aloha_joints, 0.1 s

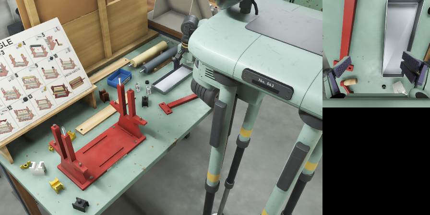R joints 106 92 -81 133 -82 95 -63, 494 -224 68, 0 0 -100, 100 0 0, 120. Torso joints 618. Base. Camera -196 750 928, 49 -56 -67, -75 -66 0
[1.853, 1.610, -1.410, 2.316, -1.435, 1.664, -1.099, 1.00, 0.618, 0.000, 0.000, 0.000]

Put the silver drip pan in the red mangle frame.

[1.855, 1.609, -1.410, 2.316, -1.435, 1.664, -1.101, 1.00, 0.618, 0.033, 0.023, 0.002]
